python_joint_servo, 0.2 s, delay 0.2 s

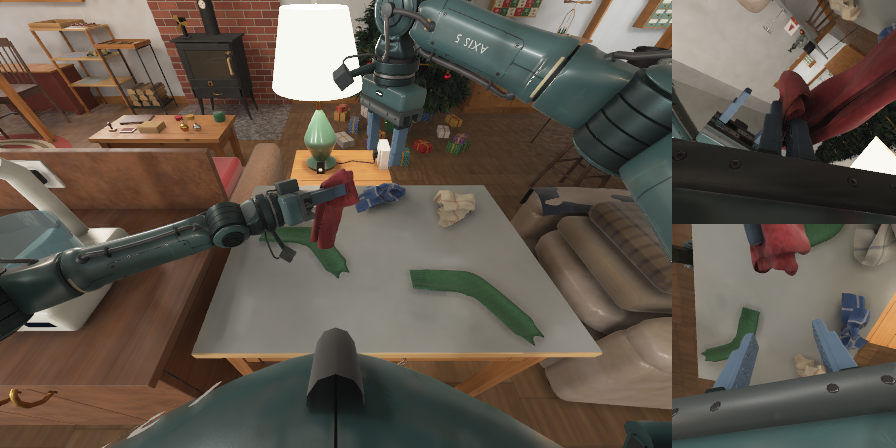R joints 100 17 -82 67 -86 104 -68, 546 -91 1086, 0 0 -100, 88 47 -1, 60. L joints 56 45 -75 110 58 1 37, 499 -4 1028, 47 -88 -1, 77 41 -49, 6. Torso joints 393. Base. Head 0 45. Camera 111 0 1324, 71 0 -71, 0 -100 0
right.servo_j([1.740, 0.304, -1.430, 1.167, -1.494, 1.814, -1.178])
right.gripper.move(0.060)
left.servo_j([0.981, 0.793, -1.308, 1.927, 1.005, 0.014, 0.639])
left.gripper.move(0.006)
torso.move(0.393)
base.move(0.000, 0.000, 0.000)
head.move(-0.001, 0.786)

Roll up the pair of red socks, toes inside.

right.servo_j([1.744, 0.302, -1.429, 1.163, -1.492, 1.818, -1.180])
left.servo_j([0.918, 0.780, -1.221, 1.930, 1.605, -0.046, 0.846])
left.gripper.move(0.004)
torso.move(0.391)
